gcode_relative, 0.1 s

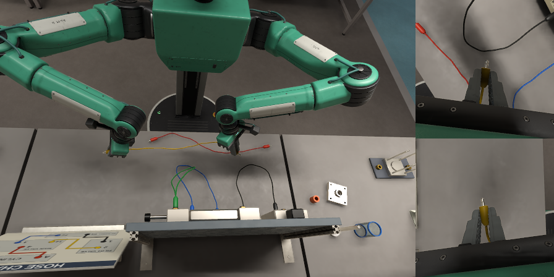R 504 -299 157, 6 -45 -89, -99 -14 0, 13. L 487 144 145, 26 32 -91, 77 -64 0, 13. Base. Camera 828 -72 939, -44 13 -89, 3 99 13

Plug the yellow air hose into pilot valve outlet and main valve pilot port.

T1 G91 G1 X0.4 Y20.9 Z13.0 A0.2 B0.0 C3.7 S0.0
T2 G91 G1 X7.3 Y10.2 Z9.9 A-0.1 B0.1 C-3.3 S0.4
